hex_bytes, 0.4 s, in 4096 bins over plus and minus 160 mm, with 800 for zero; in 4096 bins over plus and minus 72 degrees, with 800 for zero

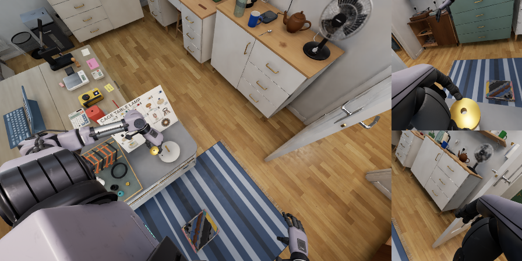R 428 850 -155, 6 97 23, 39 -23 89, 96, tips 15 -12 123, 26 106 124, 5 106 125, -16 106 122, -40 102 103. L -229 809 226, -16 95 -26, -94 -6 34, 30, tips 15 -14 124, 23 -73 126, 5 -45 63, -12 -43 55, -28 -41 51. Base. Head 44 67. Camera 1008, 0 92 39, 100 0 0

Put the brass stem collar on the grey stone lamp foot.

8008008008008008000008008008008008008008008008008008008008008008005B765D7CF8D886E5D0D7580D801809800800800800800800800800800800800800800800800800800
